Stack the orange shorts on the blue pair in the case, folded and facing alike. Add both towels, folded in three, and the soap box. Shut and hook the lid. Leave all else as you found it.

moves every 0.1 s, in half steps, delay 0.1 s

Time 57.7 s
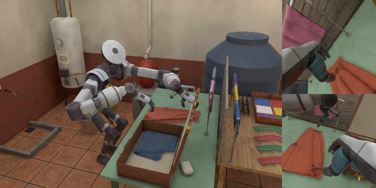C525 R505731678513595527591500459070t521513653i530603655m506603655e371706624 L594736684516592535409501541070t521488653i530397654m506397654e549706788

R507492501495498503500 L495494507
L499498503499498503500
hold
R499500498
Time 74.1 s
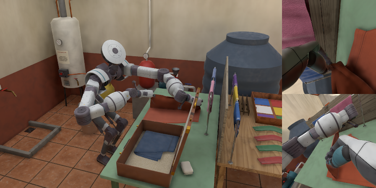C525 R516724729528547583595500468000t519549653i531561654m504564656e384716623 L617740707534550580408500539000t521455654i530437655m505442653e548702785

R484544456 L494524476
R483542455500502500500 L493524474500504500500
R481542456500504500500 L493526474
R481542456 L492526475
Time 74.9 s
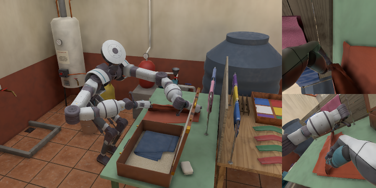C525 R509742710531548582594500465000t519549653i531561654m504564656e364715625 L614751696536550579409500541000t521455654i530437655m505442653e542707774

R481542456499504503500 L495524473
R482542453499504503500e467484506 L495524473
R481544456497504504500 L496524475499504498500
R483540455 L495522478
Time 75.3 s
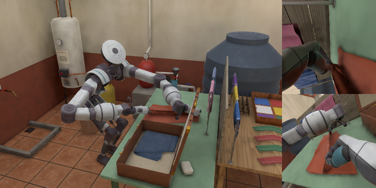C525 R506750701533548581593499463000t519549653i531561654m504564656e357713627 L612756690536550579409499542000t521455654i530437655m505442653e538711768

R481538460499502503500 L496522479
R482536462499504503500 L498520479500504500500
R486530469 L500516482
R489522479 L501510488
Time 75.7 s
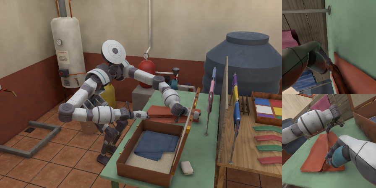C525 R504758693535549580592499460000t518550653i531561654m504566657e352712628 L610760686538550578410499544000t521455654i530437655m505442653e534713764

R492512489499500503500 L503506496
hold
hold
hold
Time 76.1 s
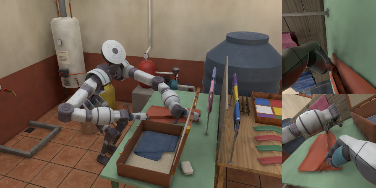C525 R503759691535549580592499460000t518550653i531561654m504566657e351712629 L610761684538550578410499544000t521455654i530437655m505442653e533714762

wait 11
Rm503484491
R497502499499500503500
R495502496 L506498499
R492502493499502503500 L504500495
R488504486497502504500 L502500490
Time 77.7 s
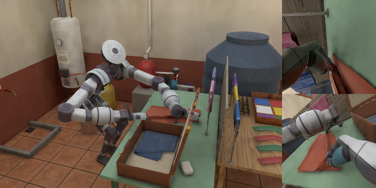C525 R503759690535550579592499460000t518550653i531561654m503566657e350712629 L610761684538550578410499544000t521455654i530437655m505442653e532714761

R486504482497504504500 L500500487
R486506478497504504500 L501500484
R486506478497504506500 L501502484
R488504481498504505500 L502502487
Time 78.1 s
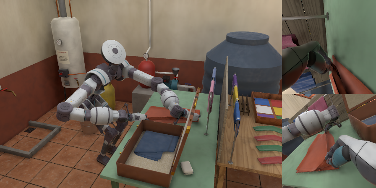C525 R501760687537551578590498457000t518550653i531561654m503566657e348710629 L609762681538550578410499544000t521455654i530437655m505442653e530715758

R488504486497502504500 L503502492
L504500495
R496502497499500503500
hold
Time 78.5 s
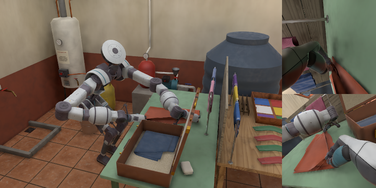C525 R500761684538553576590499456000t518551652i531560654m503565657e346709630 L608762679538550578410500544000t521455654i530437655m505442653e527715755

hold
hold
Rt506521491i498487494m503491494 Lt503473489i499515493m502501497
Rt505501498i499508501m502506498 Lt501493496i500497499m501488501
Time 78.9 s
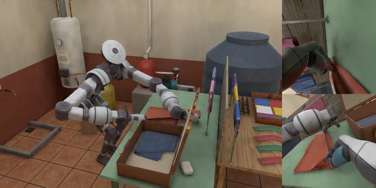C525 R500761684538553576590499456000t518551652i531560654m503566657e346709630 L608762679538550578410500544000t521455654i529437655m505442653e527715755

Rt504483501i499520501m502514499 Lt500512499i501483500m500481501
Rt505479501i500524501m502517498 Lt500516500i501479500m500476502
R500500500t503478501i500521499m502517498 Lt500519500i501481499m501480500
Rt500490500i500514498 Lt500509500i500491499m501490500
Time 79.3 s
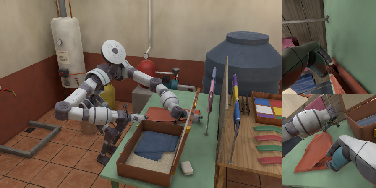C525 R500761684538553576590500456026t521535653i530581655m506581655e346709630 L609762679538550578410500544026t521466653i530419655m505420655e527715755

Rt500498501i500504499m500504500 Lt500502500i500498500
Rt500501500i500498500m499499500 Lm500501500
Rm499497501 Lt500498500
Rt500501500
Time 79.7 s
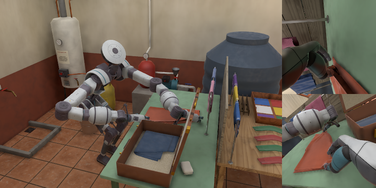C525 R500761684538553576590500456036t522530653i530587654m506587654e346709630 L609762679539550578410500545036t521471653i530414655m506414654e527715755

Rt500503500i500501500m500501500
Rt500508499i500498500m500500499
Rt500498500i500501500m500501500 Lt500501500i500499500m500499500
R496490493496500502500t499492500i500504500m500504500 L497492490496500502500t500505500i500495500m500495500
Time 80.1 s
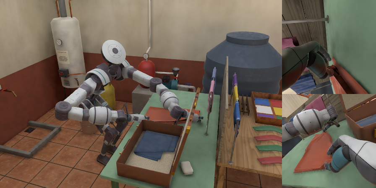C525 R500761684538553576590500456031t522534653i530586654m506587654e346709630 L609762679539550578410500545035t521470653i530414655m506414654e527715755

R489478483491500505500t499487501i500509501m500508501 L491480478495500503500t500508500i500492500m500492500
R484460474486500507500t500487500i500511500m500510500 L485462467491500505500t500511500i500489500m500489500
R485450472482500509500t500488500i500511500m500511500 L481452463487500505500t500511500i500489500m500489500
R493444481479498511500t500488500i500511500m500511500 L484444479481500507500t500512500i500489500m500489500
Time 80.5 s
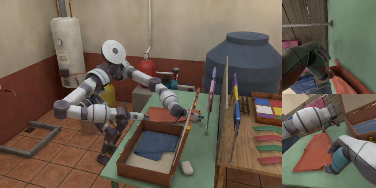C525 R497755680536560572590500455055t521521653i530596655m506596655e343706631 L607757674537554575410500544054t521479653i530405655m506404654e525713752

R504444495474496511500t500489500i500510500m500511500 L488446502476498510500t500511500i500489500m500489500e545460547
R516446501472496512500i500507500 L491442527472496512500
R523446501472496512500 L485442540472496515500
R528450501473494514500 L478444550472496515500
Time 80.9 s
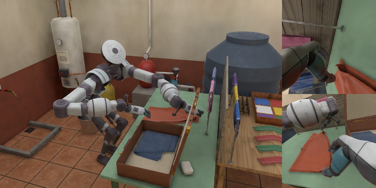C525 R498745678529574560590499457078t521509653i530607655m505608654e344704630 L603746674532569565410501543078t521491653i530392655m506392654e532705759

R530452500473494514500e568502478 L477446555472496515500
R534458500472496512500e575498479 L475452560472496515500
R538464499472496512500 L472458564472496515500
R538470500472496512500 L469468566474494516500
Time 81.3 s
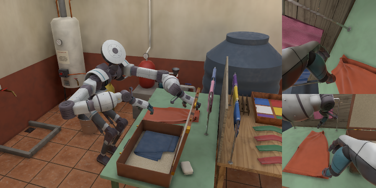C525 R504736677521587546591500460079t521508653i530608655m505608654e357705626 L597736685524584549409502542080t521492653i530392655m506392654e545703780

R537476501474494511500 L471474565474494516500
R538482500478494509500 L469482566477494512500e530518588
R540486499480496508500 L465484568479494511500
R541486501481496507500 L460486570480494510500
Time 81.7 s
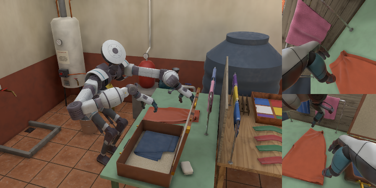C525 R512731676512595529593500463079t521508653i530608655m505608654e377705623 L589730699515594532408502539080t521492653i530392655m506392654e554708804

R546488501481496507500e574490495 L459488573480494510500
R548490502481496507500e578486498 L457490578480496510500e517500597
R553490502480496506500 L455490582480496510500e517466615
R553490502480496506500 L450490587480494510500e511472612
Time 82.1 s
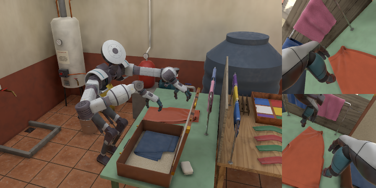C525 R521729676507598519594500465079t521508653i530608655m505608654e389703622 L581728712510598519407502536080t521492653i530392655m506392654e557711818

R556492503480496506500 L447494589480494510500e504490611
R555496501481498507500 L449498585483496511500e499488611
R552498500483498507500 L456498579485496510500e494492602
R541496501487498505500 L462500565487496509500e491504579
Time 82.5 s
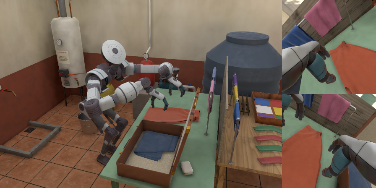C525 R533727675501600505595500468080t521508653i530608655m505608654e409700624 L570727730503600505406502533080t521492653i530392655m506392654e558706846

R530498500490498503500 L469500550490498507500
R518502500 L481502528496498505500
R506502499497500499500
L498502501501500502500
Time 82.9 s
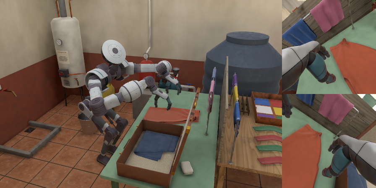C525 R537727675500600500595501468080t521508653i530608655m505608654e414699625 L565727737501600500405501531080t521492653i530392655m506392654e557708854

hold
Rt500503500i500499500m500499500 Lt500497500m500501500
R505504504500498500500t500506500i500496500m500495500 L498506496t500494500i500504500m500505500
R508512507t500506500i500495500 L493514490500504500500t500494500
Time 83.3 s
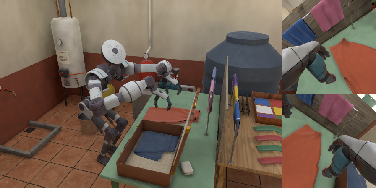C525 R537727676500600500595500469076t521510653i530607655m505607654e415700625 L565727737500600500405500532076t521489653i530393655m506393654e557708854

R514524511500496500500t500505500i500495500m500495500 L489524483500506500500i500504500m500505500
R519532515500494500500t500502500i500499500m500499500 L487532480500508500500i500504500m500504500
R521538518500492500500t500509500i500495500m500497500 L486538478500510500500t501496500i500502500m500501500
R521542518500492500500t500501500i500498500 L486542478500510500500t500501500i500500499
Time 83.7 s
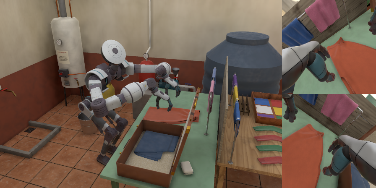C525 R541733678500600500596500472066t521516653i530602655m506603655e418703626 L563733733500600500407500537067t521485653i530398655m506398654e557711852

R518546518500492500500t500505500i500495500m500497500 L484546479500512500500t501500500i500501500m500501500e499520498
R515548517500492500500t500496500i500501500m500499500 L486546482500512500500t500501500
R513548511499492498500t500497500i500501500e503518501 L491546487500510500500i500502500
R510548511501492497500e501516502 L493546490498510501500
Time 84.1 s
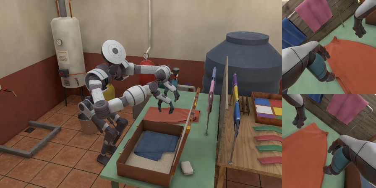C525 R544742681499600500597501477062t521518653i530600655m506600655e421706627 L560742729500600501410500543066t522485653i530398655m506399654e557715852

R505548506502494499500 L495550494498510501500
R502550504500494500500 L498548496500508500500
R500550500 L499552498500504500500
R499552498 L500550500
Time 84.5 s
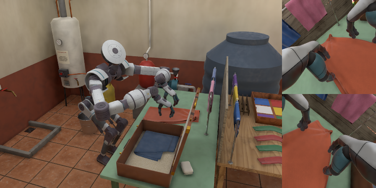C525 R545753683500600500598500482064t521516653i530601655m506600655e420711627 L559753728500600501413500549065t521485653i530399654m506399654e555721853

R499546498 L500548500e495520512
R498540501 L500542500e496514509
R498530501 L500536500
R498524501 L498526501
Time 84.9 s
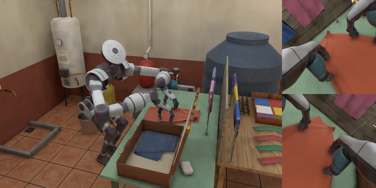C525 R545762682500600500598500482064t521516653i530601655m506600655e419715628 L559762728500600500413500549065t521485653i530399654m506399654e554725855

R500514500 L500514500
hold
R500504500m500501500 L500502500
hold
hold
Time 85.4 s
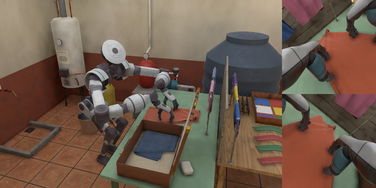C525 R545763682500600500598500482065t521515653i530601655m506600654e419716628 L559764728500600500413500549065t521485653i530399654m506399654e554726855

L502500495
L503502489500498500500
R500506500 L503502489
Ri501500500 L503504494500498500500
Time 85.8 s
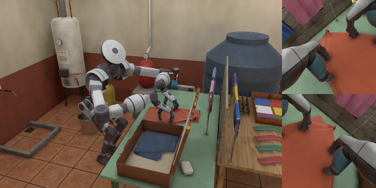C525 R545763682500600500598500482065t521515653i530601655m506600654e419716628 L559764727500600500412500548065t521485653i530399654m506399654e554726854

R500508500t501500500m501501501 L502508499
R500512500 L502512499
Rm501502501 L502510499
hold
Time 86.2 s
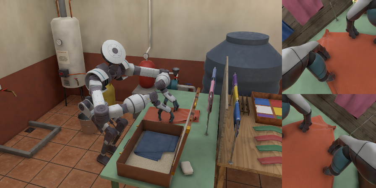C525 R545763682501600500598499482065t521515653i530601655m506600654e419716628 L560765726500600500412500548065t521485653i530400654m506399654e554727853

hold
Rt500503500i500497500m500498500 L500508500t500497500i500503500m500502500
Rt500505500i499495500m499495500 L500510500t500495500i500505500m500505500
hold
Rt500505500i500495500m500495500 Lt500495500i500505500
Ri500495500m500495500 Li500505500m500505500
